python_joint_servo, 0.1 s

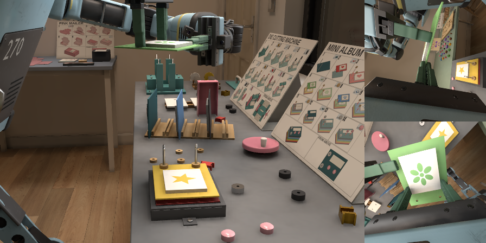R joints 131 16 -86 111 -74 92 -51, 377 -2 289, 2 1 -100, -55 -84 -2, 73. L joints 100 30 -84 78 -12 76 -5, 463 10 276, -56 -83 -1, 1 1 -100, 2. Torso joints 416. Base. Camera 373 -842 348, 8 96 -27, 100 -8 0
right.servo_j([2.287, 0.272, -1.505, 1.934, -1.297, 1.597, -0.887])
right.gripper.move(0.073)
left.servo_j([1.744, 0.520, -1.465, 1.367, -0.216, 1.321, -0.082])
left.gripper.move(0.002)
torso.move(0.416)
base.move(0.000, 0.000, 0.000)

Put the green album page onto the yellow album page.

right.servo_j([2.287, 0.273, -1.505, 1.934, -1.296, 1.598, -0.882])
right.gripper.move(0.063)
left.gripper.move(0.022)
